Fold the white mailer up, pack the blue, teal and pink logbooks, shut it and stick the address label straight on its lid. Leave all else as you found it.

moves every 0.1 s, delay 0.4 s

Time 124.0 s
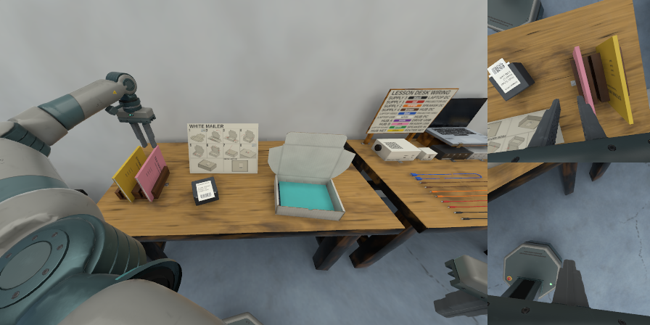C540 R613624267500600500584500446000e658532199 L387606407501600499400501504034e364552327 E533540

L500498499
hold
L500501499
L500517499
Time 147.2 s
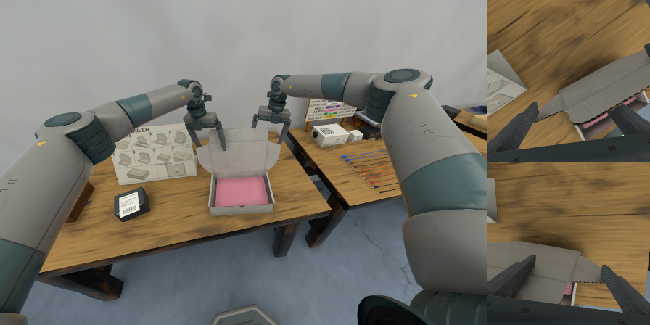C542 R526614411484599499599516506128e589533345 L464614403515599506595487473120e410549324 E489542

hold
hold
R499498493 L499499495501496500500
R500498488 L500499492501492500500
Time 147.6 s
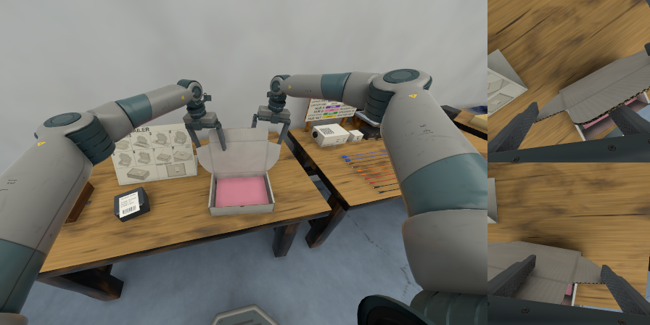C542 R526614412484599499599516506128e589534345 L463614403515599506595487473120e410549324 E489542

R500498485500501500500 L500499490503489499500
R501498484500502500500 L501498488503489499500
R500499483499507500500 L500499486503487498500
R499500483498512500500 L499499484502484498496
R498501482497517500500 L499500483501481497500
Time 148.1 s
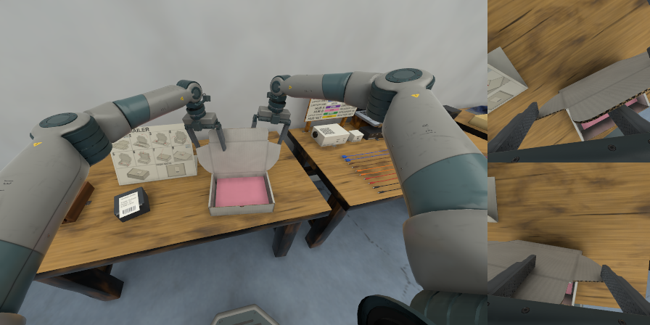C542 R526614409484599499599516506128e591533344 L463614401515599508597487480120e407549323 E489542

R495501481496519500500 L500500483500479497491
R491502481496519500500e498494499 L501501483500477497500
R488502482497518500500 L503501484500476496489e489497495
R484503482497516500500 L506503481500478496500e492498497
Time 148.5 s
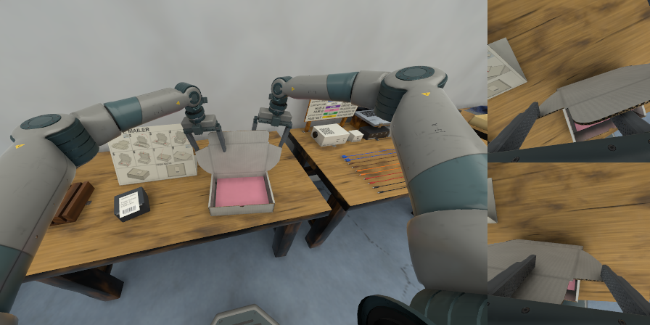C542 R526614405484599500599516495128e594531343 L464615397515598513599486494116e400548321 E489542

R479503481497514500500 L509504479501481496488
R477505479498510500500 L514507474503490498500
R476507476 L519509470507499500488
R479510473500502501500 L519513465511506502500
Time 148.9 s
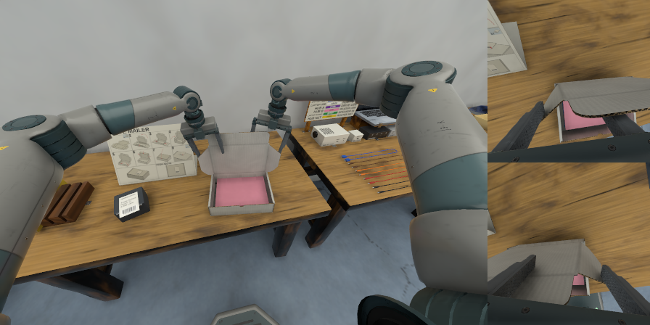C542 R524615400485599499596515476128e594529342 L465615392514597517597483517097e395547319 E489542

R483514470500500501500 L517516462514511504493
R489517470 L513519462516513504500
R494521470 L508521464516513505500
R498523472499502501500 L505523466516511504500
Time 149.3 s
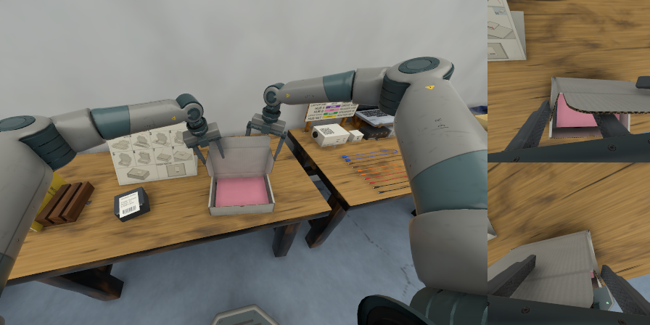C542 R518618393485599499594514467128e592528342 L469618384513596524596481522073e392548317 E489542

R501526474499503501500 L503525468516510504500
R504528477499505501500 L502529470516507503500
R507531479499506500500e504512501 L501531472517504502497
R509534483498510500500e503515502 L499534475517502501500
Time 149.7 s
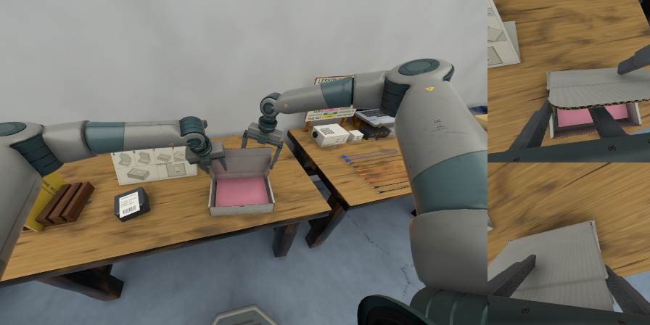C542 R515626383485599499593514467128e594529342 L472626372512590542599485505067e386550314 E489542

R510535487498512500500e502514502 L499531476516501501500
R508527492498510500500e501513502 L501513471506498504500
L504492464496495507500
L512472460490494507500
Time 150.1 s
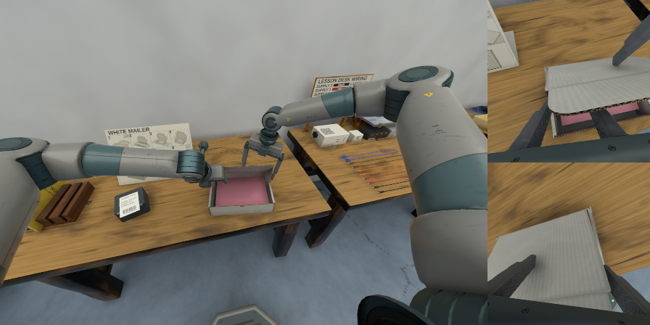C542 R517634378484599499591514462128e597532342 L472635365512583555599487498064e383560312 E489542

L521463458487496506468
L530459460487498503500
L536457463488500500466
L542458469489502497500
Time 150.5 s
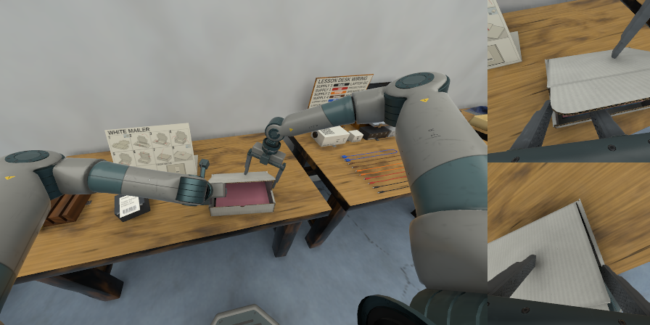C542 R519640377483599499588515454128e598535342 L474634354505583556600493502049e387563314 E489542

L547461477492503494500
L553467494496505489500
L558473512500507486500
L556478528502506488500
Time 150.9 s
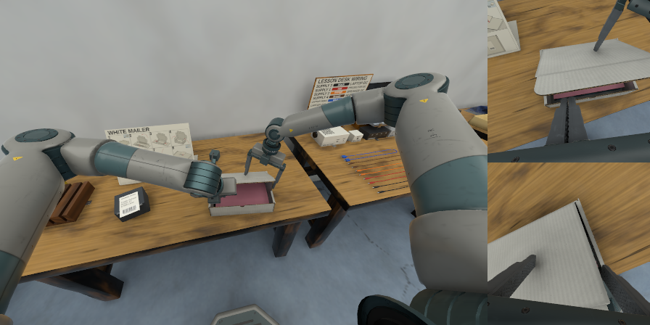C542 R519641377483599499588515454128e598535342 L483623344504588547600493503000e397553320 E489542

L551481535502504492500
L536486528
L520492517
hold
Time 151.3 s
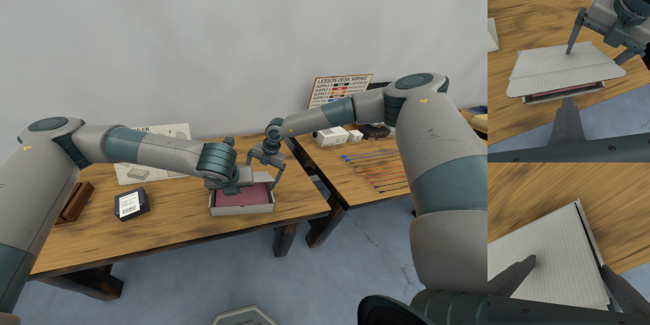C542 R519641377483599499587515454128e598535343 L501614345518588543598482497000e405551323 E489542

hold
hold
hold
L500511493
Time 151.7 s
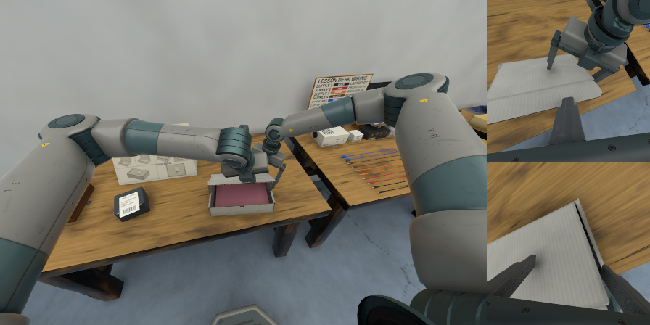C542 R518641376483599499587515454128e597535342 L510611352521588544598479496000e411550325 E489542

R501499499 L501523487500499500500
R504497502 L502530482
R508496507 L502529482
R508503523 L501520486
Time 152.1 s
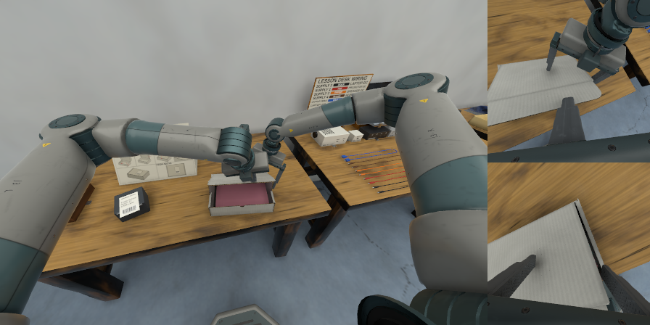C542 R519641376483599499587515454128e597535342 L510612352521587544598478496000e411550325 E489542

R506512539 L501512492
R504522550
R502526555500499500500
R502527554
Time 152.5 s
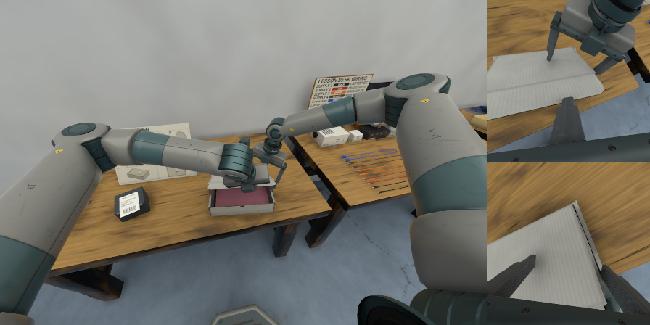C542 R521640379484599499588514454128e598536342 L510620347521587544598479497000e413557326 E489542

R502529549
R502534533e473533509
R501537515e480528506
R500530499
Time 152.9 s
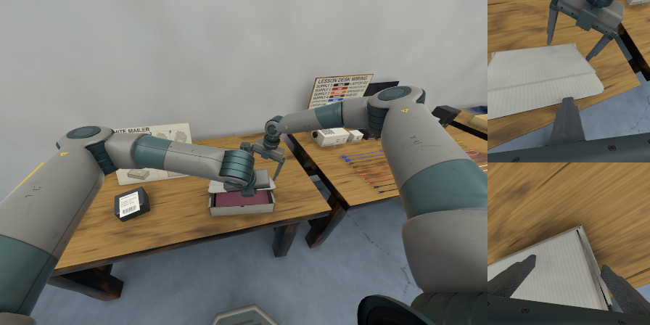C542 R522648395484599498588513454128e591545346 L511621346521587544598479497000e413557325 E489542

R500518491 L500501500
R500507490 L500506498502500499500
R501502493 L500513497505500500500
L500522496511500500500
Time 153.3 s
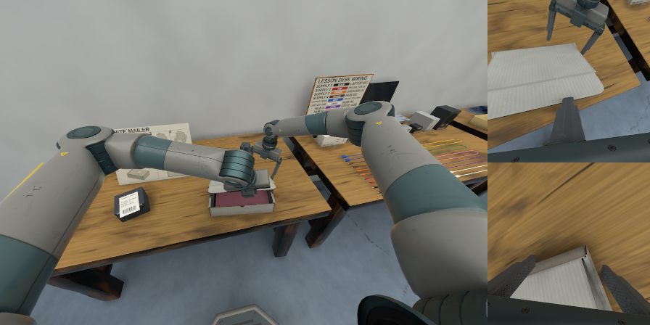C542 R522659403484599498588513454128e585554348 L511622346521587544598479497000e413558325 E489542

L500528497516500501500
L499533500520500501500
R499499498 L499534504521500502500
R499499496500499499500 L498533510519500501500
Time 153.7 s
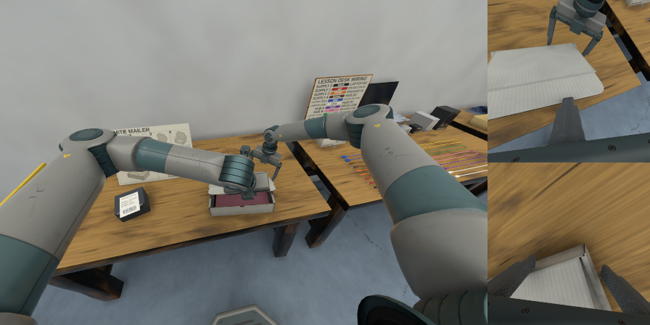C542 R523661401484599499588514454128e586555348 L511625345521585548598479496000e414560326 E489542

L497532518514500501500
L496527526506499500500
R498497494 L495521529499499500500
R498482501 L496512521496499500500
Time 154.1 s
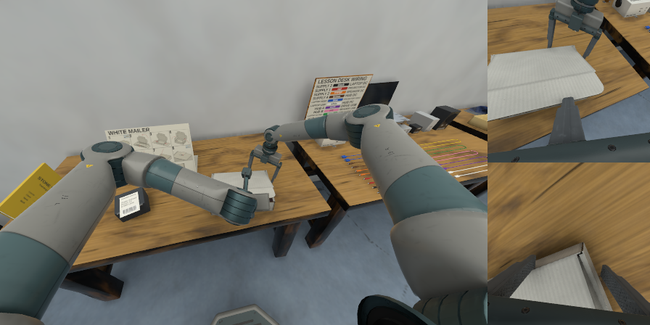C542 R523661403484599500587514453128e586555348 L511635344520574564598481491000e418571326 E489542

R499465505
R506452492
R515451472
R517458451e541462483
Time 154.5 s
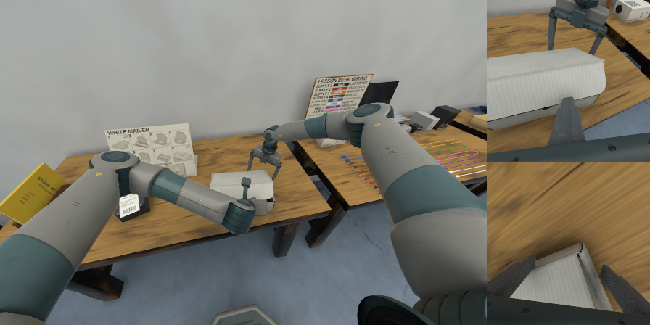C542 R523661402485599500587513453128e586554347 L511642351520573566598481491000e416575324 E489542

R514467440
R514484440
R516501447 L497500502499500500500
R514509463 L497502506493500500500
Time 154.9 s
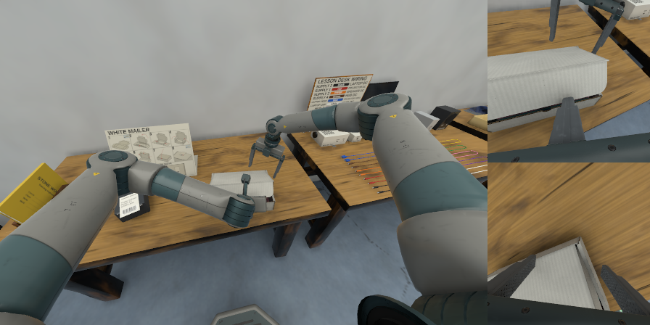C542 R526646397484599500588514455128e594544345 L511642352520573565598481491000e416574324 E489542

R509510478e515509494 L496504511485500500500
R503506489e507511498 L496504515480499499500
R502506491e504515500 L496502517479499498500
R502507491 L497501514482499498500
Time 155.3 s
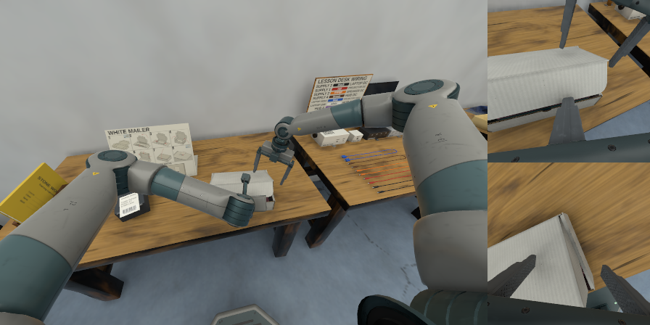C542 R531644380484599500588514455128e605538340 L510643353520576562598481491000e415574325 E489542

R502508491 L498501510485500498500
R501510491 L498505505
R500510492 L499511500
R500513492 L499518493
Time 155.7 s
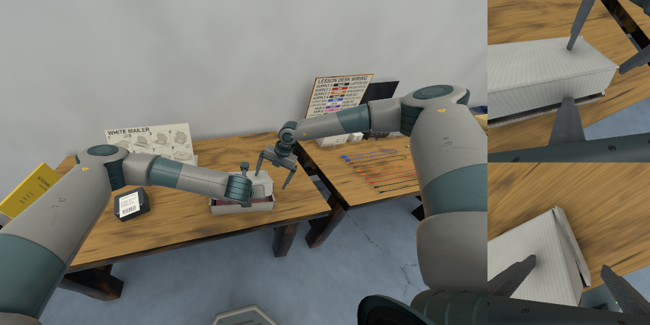C542 R531645378483599501587515454128e609541338 L510645356521587545598479496000e413569324 E489542

R500515492 L499521488500499500500
R500514493 L500515483
R500512494 L498504480
R500512494 L487490481498500501500
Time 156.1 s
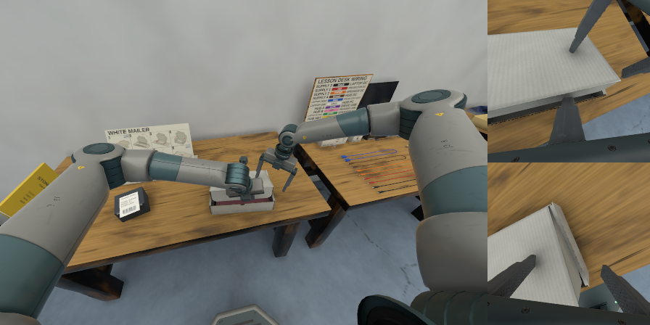C542 R532648377484599500587515454128e609543338 L510648357522590538597477497000e412570324 E489542

R500514494 L473479483496500501500e475479496
R500516494 L461471487494500501500
R500516495 L456469489493499501500
R500514496 L455468489492499501500
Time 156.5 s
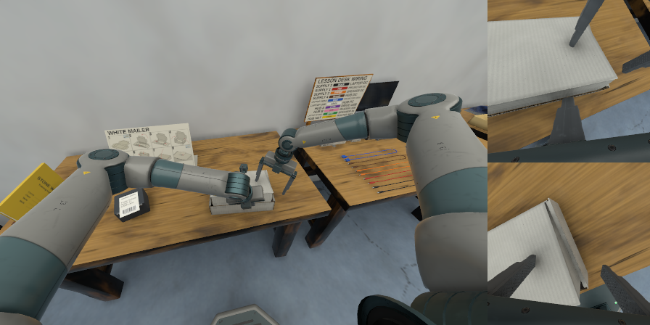C542 R532651375483599500588515454128e609545338 L509651351521590538597478498000e412572323 E489542

R500512497 L458469490492499502500
R500510497 L469477492
R500508497
R500506497
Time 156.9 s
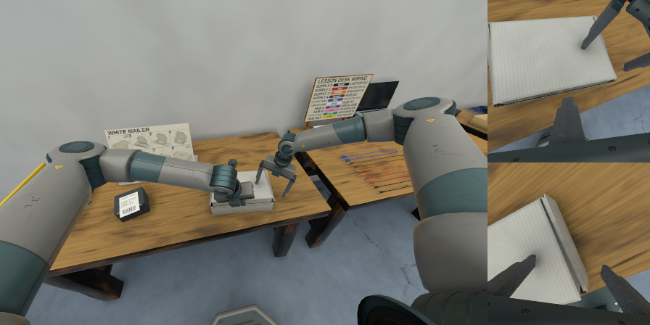C542 R532656374484599500588515454128e608547339 L497642348520593532598479500000e400563321 E489542

R499502497 L497498498499500500500
R496490497
R493477497e495488502 L499499499
R489465498e493479502
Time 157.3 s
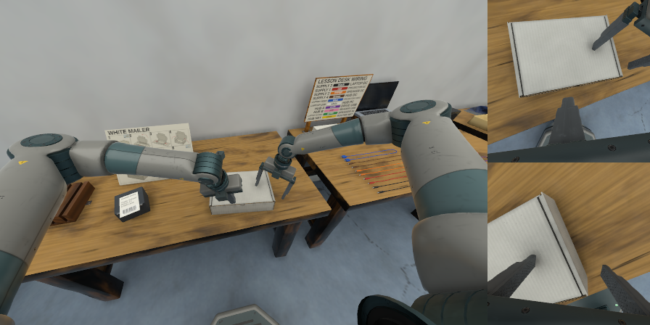C542 R532658374484599500588515454128e608548339 L489636346519594527598480502000e394558318 E489542

R489461498
R491471498
R495483498
hold
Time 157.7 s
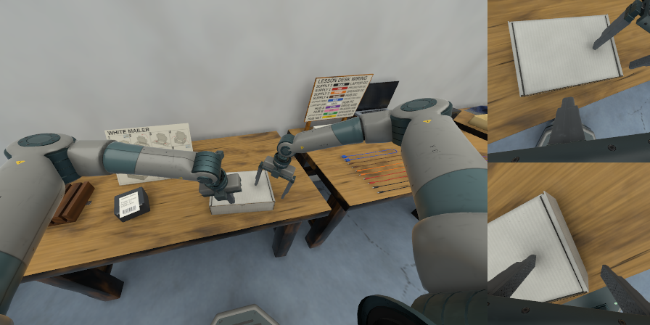C542 R530653374484599499588514455128e607545339 L489636346519594527598480502000e393558318 E489542

R499497499
hold
hold
R498492508504495503500 L486497502502493498500
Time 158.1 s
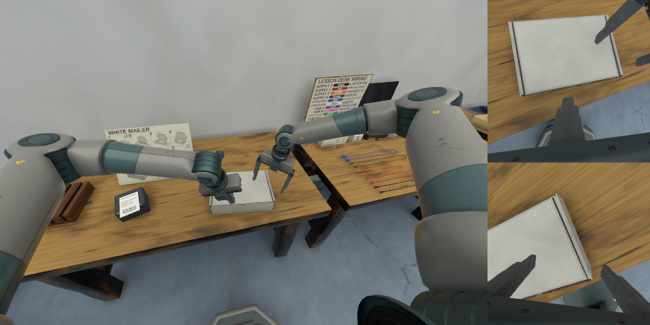C542 R528646374484599499588513455128e607541339 L489636346519594527598480502000e393558318 E489542

R498486518508490505460 L473495506504486495522
R497481526511487507460 L462494510505481493500
R496479529513485507460 L458493511506479492526
R496478530513485508460 L457493511506478492500
R496478530513485508460 L457493511506477492500
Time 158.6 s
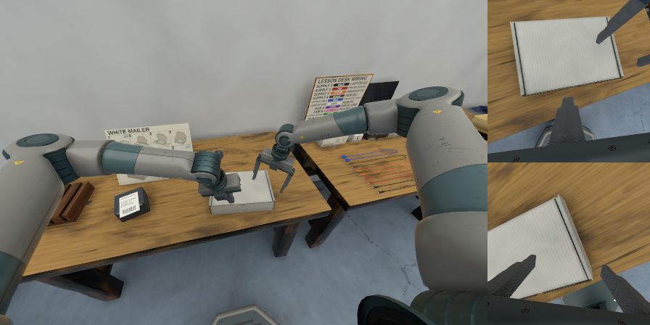C542 R528644376482598501590517459128e608541338 L486636347519594529597478507018e390558316 E489542

R497477530513485508460 L456493511506477492500
R497477530514485508460 L456493511506477492500e466507472
R497477530514485508470 L455493511506478492500e468508471
R497478528513486508500 L456493511507478492500e471508472
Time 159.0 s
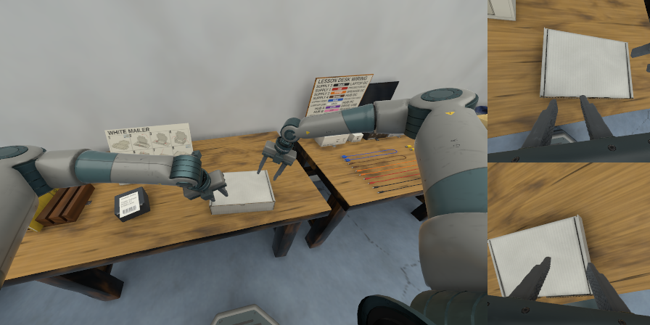C542 R527638386473596511593529477048e613541336 L473634351519590539591469528044e378561309 E489542

R497483520510489506500 L456493511507478492500
L455494511506477492500
R499495504 L454493511506477492500
L453493511506477493500
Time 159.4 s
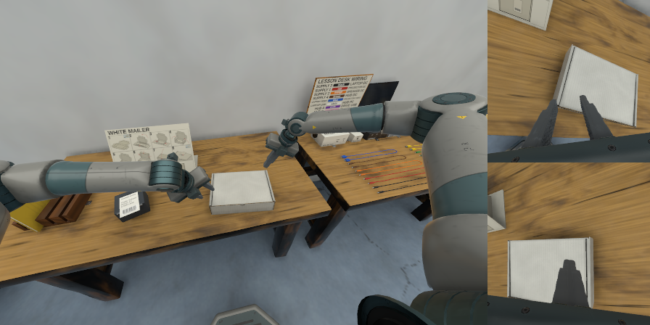C542 R526631395462591519592539497000e616543334 L459632355516585549578459546044e367564300 E489542

R500499499500500500500 L452494511506477493500
L451494511506477492500
L450494511507478492500
L449494511507478492500
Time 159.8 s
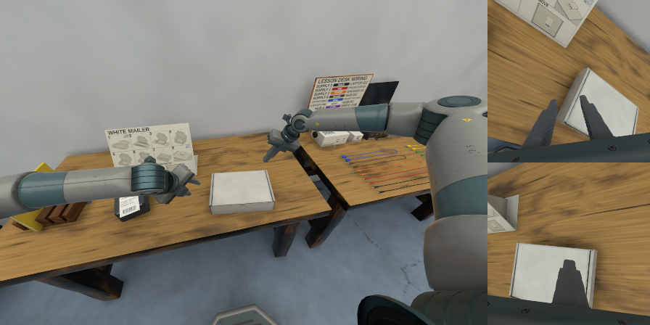C542 R526629398459589521591541505000e618544333 L443630359509580559558448562044e359567291 E489542

L448494511507478493500e485505475
L447495511506477493500e486502477
L446495512506477492500
L446495511506477492500
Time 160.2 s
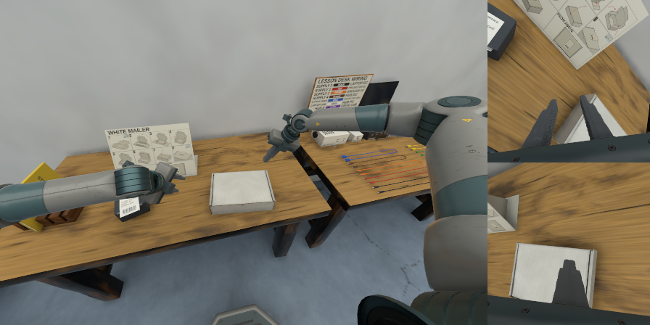C542 R526629398459589521591541504000e618544333 L428628363501576565537439570044e353570281 E489542

L445496511506477492500
L445494511507477492500
L445495511506478493500
L445495510506478493500
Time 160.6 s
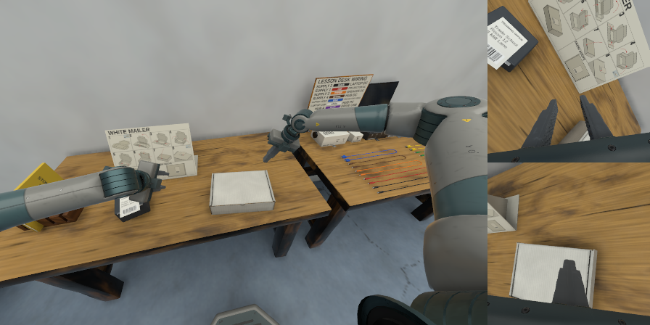C542 R526629398459589521591541504000e618544333 L413627367491572568516433573044e348571274 E489542

L445495510506477493500e494499489
R500499499 L448496509506478493500
L462496506505484495500
L478497503503491497500
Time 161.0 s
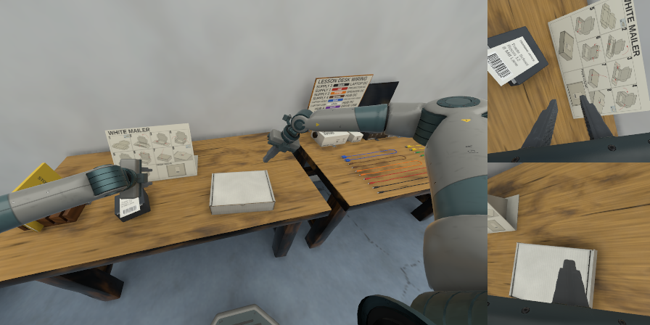C542 R526629398459589521591541504000e618544333 L396626371481569569492428569044e345572267 E489542

hold
hold
hold
hold
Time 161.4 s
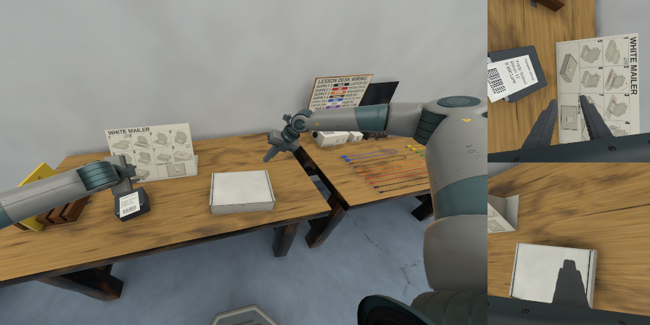C542 R526629398459589521591541504000e618544333 L382625373472567568474426562044e344571265 E489542

hold
L501499499
L503499500
hold
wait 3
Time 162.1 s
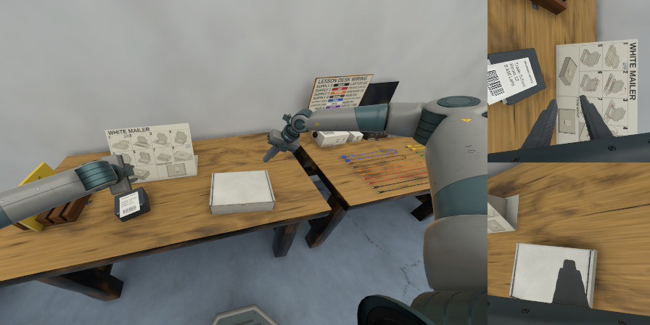C542 R526629399459589521591541504000e618544333 L382625373471567568474426562044e344571265 E489542

B499500500
B492496504
R501499498 B479489511
B466482519
B456478524
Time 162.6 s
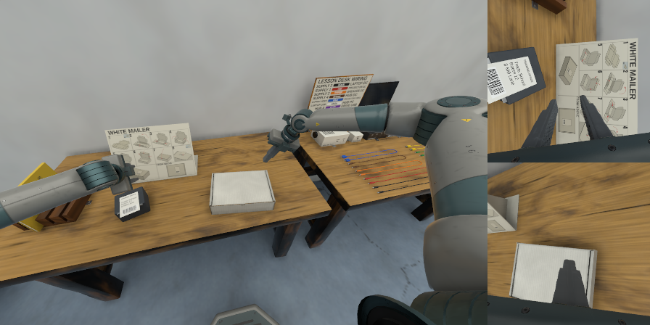C542 R526629398459589521591541504000e618544333 L382625374471567568474426562044e344572265 E489542

B451475526
B451475525
B458479523
B470485517
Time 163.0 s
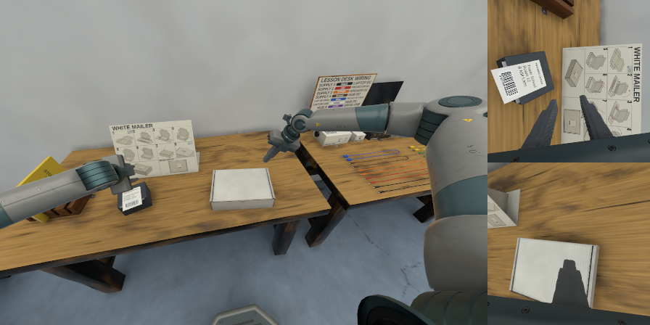C542 R527629397459589521591541504000e620543330 L383625372471567568474426562044e346571259 E489542

B485492509
hold
hold
hold
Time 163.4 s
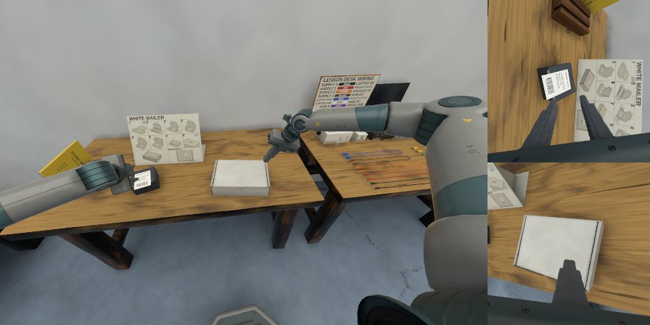C542 R526628399459588521591542504000e617544335 L381624375471567569474425561044e343572267 E489542

hold
hold
hold
hold
